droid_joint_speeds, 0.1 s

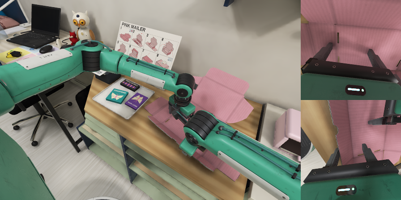R joints 83 39 -100 118 62 -72 -4, 534 -108 45, 29 10 -95, 96 -4 29, 64. L joints 82 15 -97 81 79 -77 55, 638 5 15, 9 -2 -100, -21 -98 0, 104. Torso joints 531. Base. Camera 201 -178 575, 55 46 -70, 65 -76 1

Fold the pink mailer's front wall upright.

[0.04, 0.00, 0.15, -0.34, 0.61, 0.01, -0.33, 0.42, 0.00, 0.00, 0.00, 0.00, 0.00, 0.00, 0.00, 0.05, 0.000, 0.000, 0.000, 0.00]
